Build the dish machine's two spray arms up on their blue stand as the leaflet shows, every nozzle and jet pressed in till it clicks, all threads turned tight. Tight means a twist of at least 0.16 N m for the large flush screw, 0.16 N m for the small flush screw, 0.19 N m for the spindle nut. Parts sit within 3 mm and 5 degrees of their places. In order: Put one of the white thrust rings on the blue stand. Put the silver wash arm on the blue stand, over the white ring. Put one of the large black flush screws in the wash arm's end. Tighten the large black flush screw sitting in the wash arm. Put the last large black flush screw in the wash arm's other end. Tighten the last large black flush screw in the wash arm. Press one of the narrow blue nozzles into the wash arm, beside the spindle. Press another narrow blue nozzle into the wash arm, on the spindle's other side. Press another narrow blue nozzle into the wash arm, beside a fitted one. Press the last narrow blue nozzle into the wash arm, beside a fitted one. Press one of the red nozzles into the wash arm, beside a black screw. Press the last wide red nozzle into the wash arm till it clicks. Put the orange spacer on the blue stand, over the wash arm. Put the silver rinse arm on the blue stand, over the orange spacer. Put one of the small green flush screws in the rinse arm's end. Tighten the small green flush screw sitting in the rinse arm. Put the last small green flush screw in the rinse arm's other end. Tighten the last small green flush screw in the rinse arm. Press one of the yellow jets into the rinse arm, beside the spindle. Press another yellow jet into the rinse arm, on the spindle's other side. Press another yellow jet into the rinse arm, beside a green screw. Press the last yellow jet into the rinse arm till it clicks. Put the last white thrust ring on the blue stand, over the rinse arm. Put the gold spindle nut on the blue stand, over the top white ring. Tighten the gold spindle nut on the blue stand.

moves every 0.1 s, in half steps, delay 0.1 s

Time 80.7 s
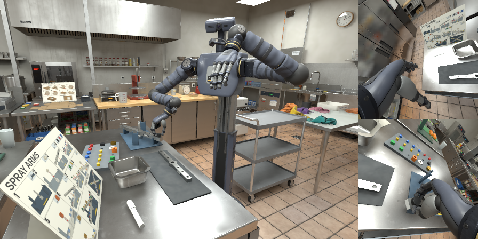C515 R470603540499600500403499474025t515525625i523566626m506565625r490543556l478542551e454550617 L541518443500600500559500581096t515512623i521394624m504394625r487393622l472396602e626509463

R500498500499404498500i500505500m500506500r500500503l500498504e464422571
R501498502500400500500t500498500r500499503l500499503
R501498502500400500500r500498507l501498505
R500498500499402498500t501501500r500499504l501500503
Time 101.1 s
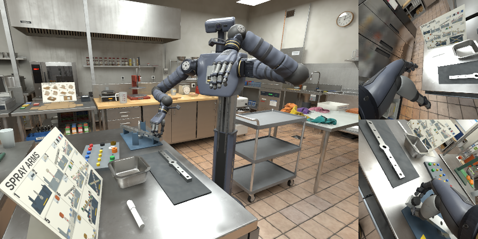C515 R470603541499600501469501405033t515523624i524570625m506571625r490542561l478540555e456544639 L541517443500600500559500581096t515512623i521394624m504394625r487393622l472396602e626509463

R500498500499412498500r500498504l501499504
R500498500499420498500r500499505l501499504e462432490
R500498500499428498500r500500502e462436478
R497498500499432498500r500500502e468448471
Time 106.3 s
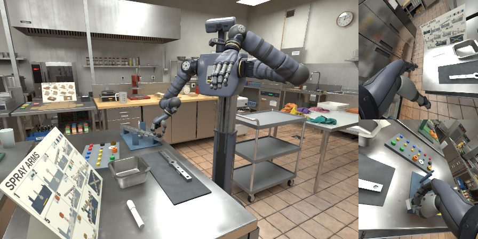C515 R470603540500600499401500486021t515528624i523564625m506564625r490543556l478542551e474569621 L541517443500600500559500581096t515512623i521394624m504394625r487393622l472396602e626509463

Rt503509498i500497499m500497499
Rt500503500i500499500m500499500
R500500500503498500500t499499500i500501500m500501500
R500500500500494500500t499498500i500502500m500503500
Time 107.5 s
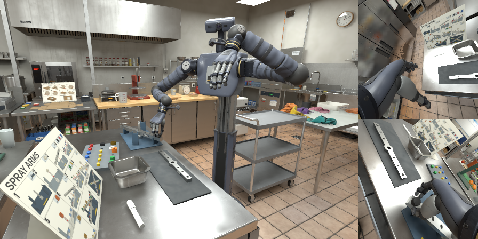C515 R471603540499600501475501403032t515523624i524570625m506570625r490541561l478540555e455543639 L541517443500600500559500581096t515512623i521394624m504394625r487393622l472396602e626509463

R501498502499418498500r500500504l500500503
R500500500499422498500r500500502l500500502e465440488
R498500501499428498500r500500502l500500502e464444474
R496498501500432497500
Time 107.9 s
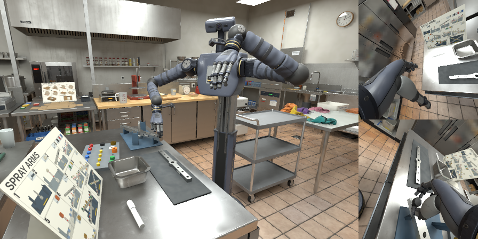C515 R471603540499600500525501403032t515523624i524570625m506570625r490541564l478540558e448530637 L541517443500600500559500581096t515512623i521394624m504394625r487393622l472396602e626509463

R498498501502432499500r500500501
R500498500499428498500r500499501e488498465
R502500499499426498500l501499501
R501500502500418500500
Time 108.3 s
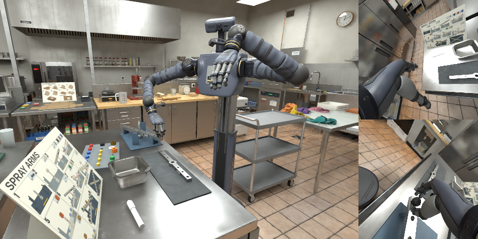C515 R471603541499600500571501430032t515523624i524570625m506570625r490540566l478540559e445529629 L541517443500600500559500581096t515512623i521394624m504394625r487393622l472396602e626509463

R501500502500408500500
R500500500502402499500
R500500500502400499500e495516413
R498500501501400502500
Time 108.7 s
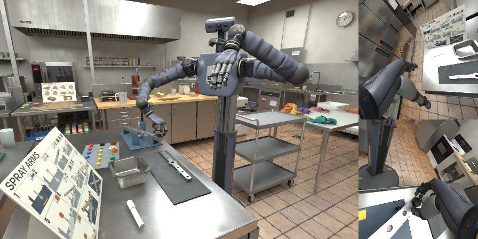C515 R471603541500600500600500494032t515523624i524570625m506570625r490540566l479539560e445534614 L541517443500600500559500581096t515512623i521394624m504394625r487393622l472396602e626509463

R497498502501402502500
R497500502503402500500
R497502502501406502500e506496425
R497500500501438502500
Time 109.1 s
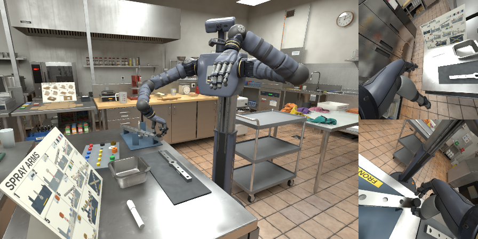C515 R470603541501600499575500567032t515523624i524570625m506570625r490540566l479539560e446535597 L541517443500600500559500581096t515512623i521394624m504394625r487393622l472396602e626509463

hold
R498502501501496502500
hold
Rt500504500i500497500m500497500
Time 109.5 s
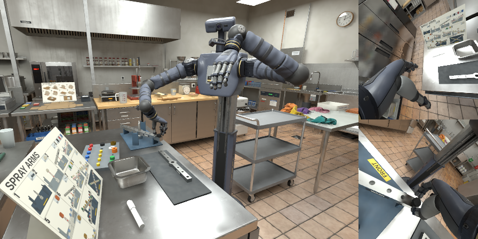C515 R470603541500600500572500570032t515523624i524570625m506570625r490540566l479539560e446534595 L541517443500600500559500581096t515512623i521394624m504394625r487393622l472396602e626509463

R500500500501502502500t500505500i500495500m500495500
Rt500505500
R500500500500504500500t500501500i500501500m501500500
R501500502500506500500t500508498i500497499m500497499r500500499l500500499
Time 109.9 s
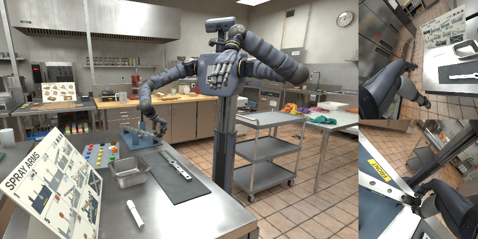C515 R470603541500600500573500568025t515527625i524567625m506567625r490540566l479539560e446534595 L541517443500600500559500581096t515512623i521394624m504394625r487393622l472396602e626509463

R501500502500508500500t501516495i499493498m500493497r500500497l500500497
R500500500500512500500t502521493i499490497m499490496l501500497
R500500500500540500500r500500497
R503498500498574501500i499493498m500489496r500500497l501501497
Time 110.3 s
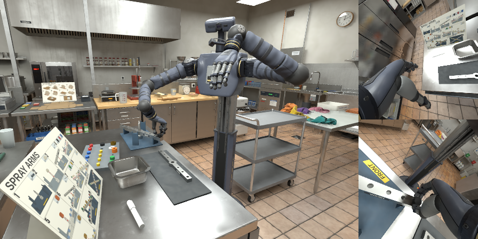C515 R470603541499600501583500556020t515530624i524563624m506566625r490540563l479539557e446535598 L541518443500600500559500581096t515512623i521394624m504394625r487393622l472396602e626509463

R504498502498590501500t501514496i499495499m500492497
R503498500497592500500r500500497
R504500499497590500500r500501497l500500498e496486578
R503500498500590500500t500512497i499496499m500493498l500500498
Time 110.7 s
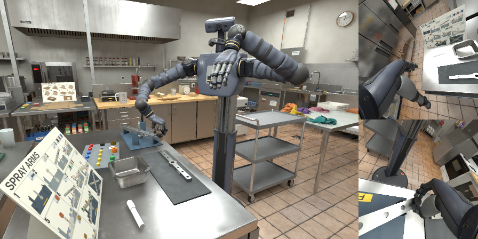C515 R470604541499600500600501491020t515529624i524563625m506566625r490540560l479540554e445534614 L540517443500600500559500581096t515512623i521394624m504394625r487393622l472396602e626509463

R503498498500592500500t501514496r500501497l500500498
R503498498497592500500t501515496i499495499m500492498l500501498
R503500498497586500500t501518495i499494499m499491497r500501498
R502500499498580501500t501515496i499496499m499492497
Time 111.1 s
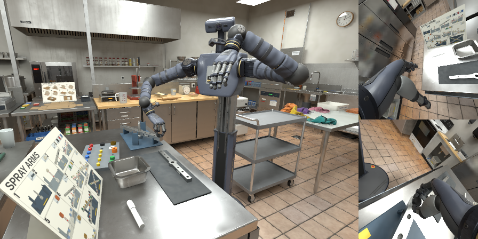C515 R471604541499600501566501425020t515529624i523563625m506566625r490541557l478541551e445530629 L541517443500600500559500581096t515512623i521394624m504394625r487393622l472396602e626509463

R500500497500576500500t501511497i500497499m500494498r500501499l500501499
R502500496500572500500t501508498i500498499m500495498r500501499e517510535
R502500496500568500500t501507498e526532533
R499500498497546500500t501509498r499501499
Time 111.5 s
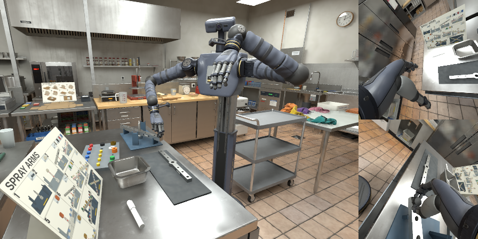C515 R471604541500600501521501402021t515528624i524563624m506566625r490542556l478542551e448531637 L541517443500600500559500581096t515512623i521394624m504394625r487393622l472396602e626508463

Rt501511497m500494498
hold
R499500498t501510498m500495499
Rt501512497i499497499m500494498r500500501
R499500498500506500500t502520494i499493498m499490496l501500501
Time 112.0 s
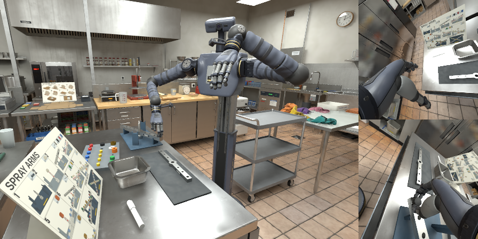C515 R471603541500600500518500402021t515528624i524563624m506566625r490543556l478542551e449532639 L541517443500600500559500581096t515512623i521394624m504394625r487393622l472396602e626509463

R499500498500514500500t504530488i498488496m499485493
R499500498500526500500t504534485i498486495m499483492
R498500497500536500500t504533486
R498500497500540500500i498486495
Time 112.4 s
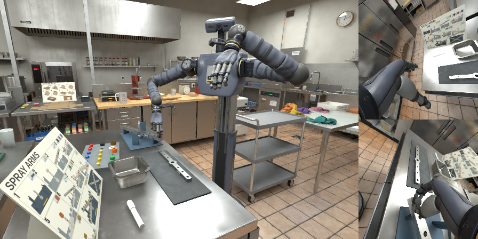C515 R471603541500600500504500400018t515530624i524562624m506565625r490543557l478542551e451535640 L541517443500600500559500581096t515512623i521394624m504394625r487393622l472396602e626509463

R498500497501540502500m499483493r500501499
R498500497501540502500t504533486l500500499
R498500497500542500500
R496500498500542500500
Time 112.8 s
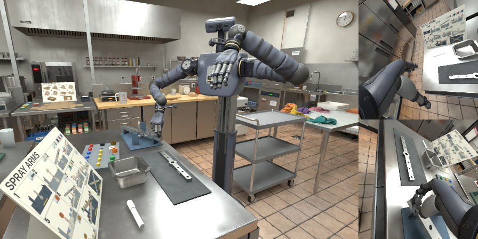C515 R471603540500600500474500403018t512530624i524561624m506566625r490543556l478542551e454541640 L541517443500600500559500581096t515512623i521394624m504394625r487393622l472396602e626509463

R496500498501542502500t508534485i498489496m500482492
R496500498501542502500
R496500498501542502500t511533486
R496500498501542502500
